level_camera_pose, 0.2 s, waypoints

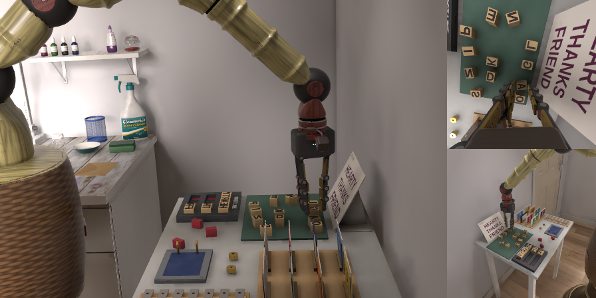R 184 485 1237, 0 100 0, 99 0 16, 30. Base. Camera 550, -2 27 96, 100 6 0
R546621559500600500599500516030 B500500500

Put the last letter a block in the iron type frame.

hold
